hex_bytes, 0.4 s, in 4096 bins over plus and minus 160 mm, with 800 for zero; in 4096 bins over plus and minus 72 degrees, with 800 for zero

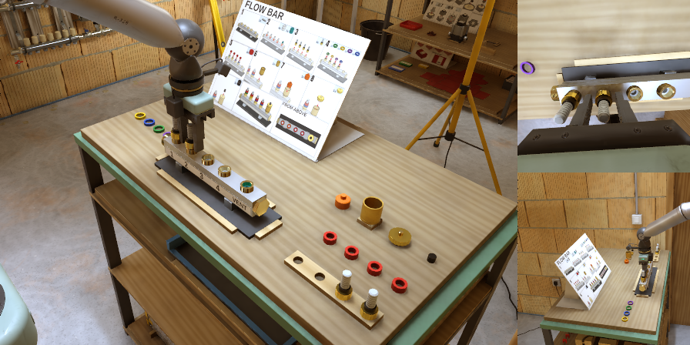R -135 550 855, 0 100 0, 69 0 -72, 38. Base. Camera 668, 1 59 80, 100 -2 0

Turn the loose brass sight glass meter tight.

8028007DA7FE801581A68800800800
